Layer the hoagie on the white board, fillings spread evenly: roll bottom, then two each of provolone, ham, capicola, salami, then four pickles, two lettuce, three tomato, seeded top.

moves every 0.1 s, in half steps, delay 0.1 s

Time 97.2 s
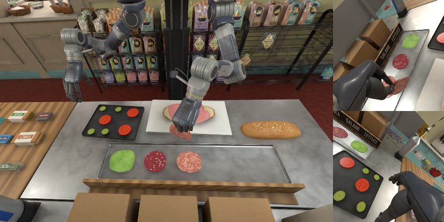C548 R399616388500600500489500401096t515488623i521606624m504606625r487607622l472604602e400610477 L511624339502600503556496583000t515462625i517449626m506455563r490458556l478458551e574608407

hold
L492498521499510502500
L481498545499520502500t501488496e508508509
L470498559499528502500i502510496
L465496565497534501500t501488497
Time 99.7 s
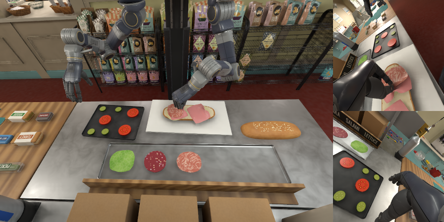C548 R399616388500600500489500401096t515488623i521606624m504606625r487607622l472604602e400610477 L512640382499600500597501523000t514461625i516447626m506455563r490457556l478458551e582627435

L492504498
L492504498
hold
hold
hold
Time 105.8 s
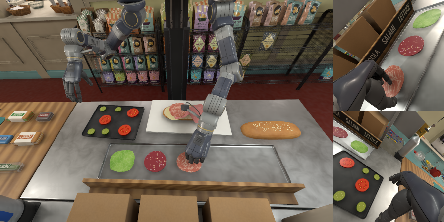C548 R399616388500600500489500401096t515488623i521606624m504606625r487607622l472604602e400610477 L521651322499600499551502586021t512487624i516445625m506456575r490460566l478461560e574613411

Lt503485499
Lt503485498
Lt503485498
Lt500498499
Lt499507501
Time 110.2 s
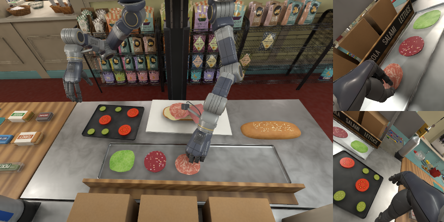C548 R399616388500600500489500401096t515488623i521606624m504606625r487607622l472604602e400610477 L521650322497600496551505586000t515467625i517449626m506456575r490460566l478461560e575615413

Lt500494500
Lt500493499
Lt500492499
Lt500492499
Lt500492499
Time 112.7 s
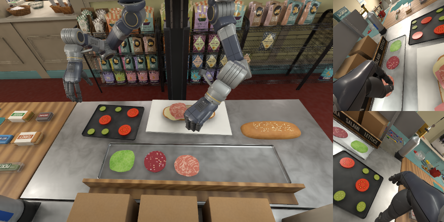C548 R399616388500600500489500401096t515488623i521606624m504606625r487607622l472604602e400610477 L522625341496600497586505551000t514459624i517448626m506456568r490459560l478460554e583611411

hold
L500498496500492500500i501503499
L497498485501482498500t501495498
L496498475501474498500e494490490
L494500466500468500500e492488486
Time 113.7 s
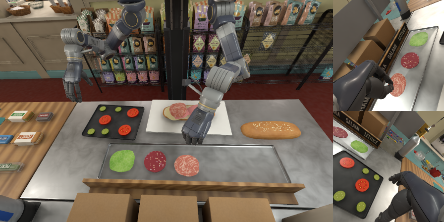C548 R399616388500600500489500401096t515488623i521606624m504606625r487607622l472604602e400610477 L518626325498600499558502581000t514459624i518448626m506456568r490459560l478460554e577606405

L496538470501466498500t500496499
L498548483501466498500
L498550492500466500500
L500544496500466500500t501496498
L501536498501468498500
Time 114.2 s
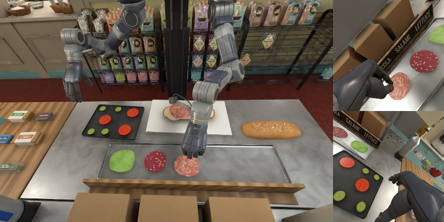C548 R399616388500600500489500401096t515488623i521606624m504606625r487607622l472604602e400610477 L517637319499600500529501596000t514459624i518448626m506456568r490459560l478460554e571606405

L502524501501472498500
L501514503500478500500
L501506503500488500500
hold
hold
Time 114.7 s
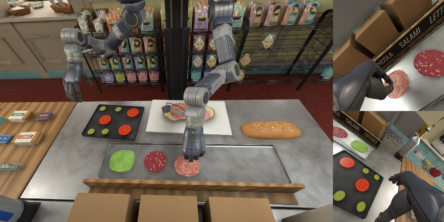C548 R399616388500600500489500401096t515488623i521606624m504606625r487607622l472604602e400610477 L517642319500600500510500600000t514460624i518448626m506456568r490459560l478460554e567608405

Lt500507500
Lt499520501i500504499
Lt498522501
Lt497523500
Lt498516499i500502499
Lt499509499
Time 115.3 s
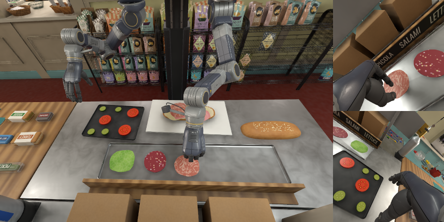C548 R399616388500600500489500401096t515488623i521606624m504606625r487607622l472604602e400610477 L517642319500600500510500600012t513482625i518452625m506456568r490459560l478460554e567608405

hold
Lt500501500
hold
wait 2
L503514502t500499500
L503530502503500499500
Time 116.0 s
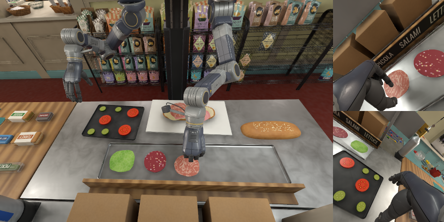C548 R399616388500600500489500401096t515488623i521606624m504606625r487607622l472604602e400610477 L517642319500600500510500600021t512491624i518454624m506456568r490459560l478460554e567608405

L502540501505500499500
L500536500505500499500
L501528503
L501516503e501498498
L502508504
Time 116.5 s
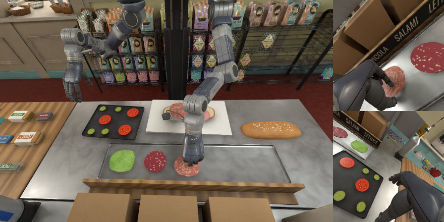C548 R399616388500600500489500401096t515488623i521606624m504606625r487607622l472604602e400610477 L517651319501600504510496599020t512490624i518454624m506456568r490459560l478460554e566609406

L502508504502500501500
hold
hold
L501506505500500500500
hold
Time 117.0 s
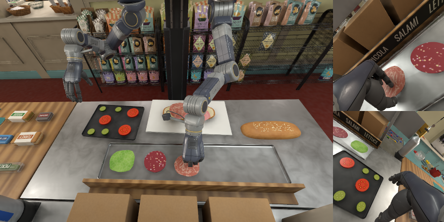C548 R399616388500600500489500401096t515488623i521606624m504606625r487607622l472604602e400610477 L517651318500600503510497599019t512490624i518455623m506456568r490459560l478460554e566609406

hold
Lt502482501
hold
L501508505500500500500
L502508504t503483498
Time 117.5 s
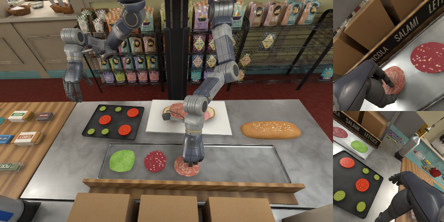C548 R399616388500600500489500401096t515488623i521606624m504606625r487607622l472604602e400610477 L517651319500600503510497599011t512481625i518454624m506456568r490459560l478460554e566609406

Lt504484498
Li500501500
hold
hold
hold
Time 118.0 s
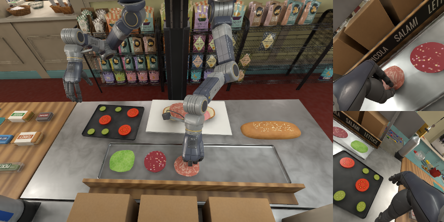C548 R399616388500600500489500401096t515488623i521606624m504606625r487607622l472604602e400610477 L517651319500600503510497599000t514470625i518454624m506456568r490459560l478460554e566609406

hold
Lt501492500i499499500m500500506r500501506l501501505
hold
hold
Lt501489499
Lt501488498
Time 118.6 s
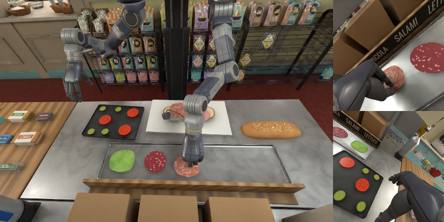C548 R399616388500600500489500401096t515488623i521606624m504606625r487607622l472604602e400610477 L517650319500600503510497599000t514468626i518454624m506456574r490460566l479461559e566609406

Lt501487498
Lt502488497i501503499
Lt502486496i501506498m500500498r500500497l500500498
Lt503484494i502509496m500500497l500500497
Lm500500497r500500497
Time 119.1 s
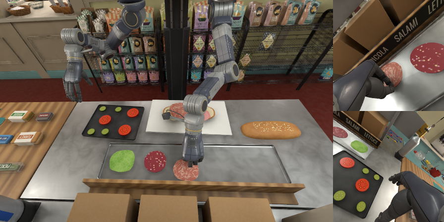C548 R399616388500600500489500401096t515488623i521606624m504606625r487607622l472604602e400610477 L516651319500600503510497599000t513464626i518454624m506456573r490460565l479461558e566609406

L503506502t503485495i501509496m500500497r500500497l501500497
L503498502m500500497r500500497
L503482502m500500497r500500497l501499498
L503462502498502499500t503487496m500500497r500500497l500500498
L501442505498514499500m500500497l500500498
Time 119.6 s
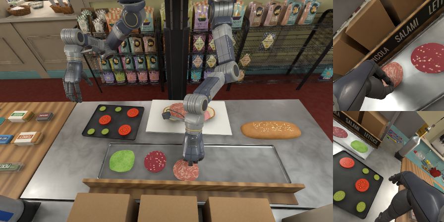C548 R399616388500600500489500401096t515488623i521606624m504606625r487607622l472604602e400610477 L517648319500600503510497599000t513462625i519454624m506456568r490460560l479460554e567609406

L503432511500526500500m500500497r500499497l500500498
L504428521500530500500m500500497l500499498
L506434534500532500500t503490497i499503499m500499498r500498499l500499499
L507446548502532501500m500500501r499498501l500499501
L507458560502532501500t503491498i499502499m500500502r499499502l500500502e532508512
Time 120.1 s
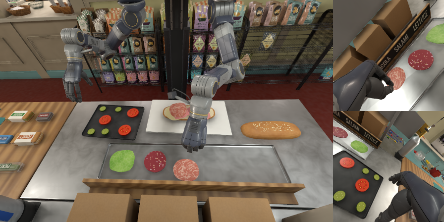C548 R399616388500600500489500401096t515488623i521606624m504606625r487607622l472604602e400610477 L517631324502600502534497594000t512461625i518452625m506455564r490459557l479459552e571606404

L507472564500532500500t503496499i500499500m500501504r500500503l500501503e532512516
L507484560500530500500t503497500i500498501m500501505r500501504l501501504
L505492535502518501500t503498499i500496501m500500506r500501505l501501504
L502498513t502497499m500500505r500501504l501501504
Lt502498499r500501503
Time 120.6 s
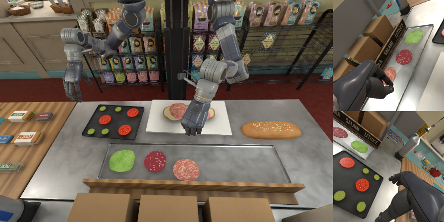C548 R399616388500600500489500401096t515488623i521606624m504606625r487607622l472604602e400610477 L519625337502600502555497583000t513463625i518452625m506457571r490459563l479461557e578609409

L502500501t502496499i500498501m500500502
L502498501500500500500
Lt502495499i500499500
Lt502493498i500503499m500500498r500500499l500499499
L502500497t502495499i500502499
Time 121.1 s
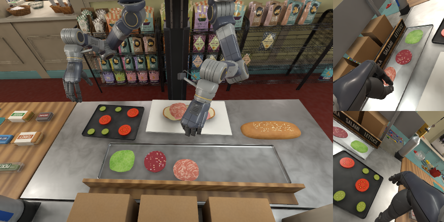C548 R399616388500600500489500401096t515488623i521606624m504606625r487607622l472604602e400610477 L518625337502600502555497583000t513461624i518450625m506456573r490460565l479461559e578609409

L501500487500498500500t502503500i499494501m500500499
L500498472500494500500t501514500i498484501m500500502r500500501l500500501
L499498458499490502500t501519500i498479500r500500502
L497500445497488501500t500515500
L498502432497488501500
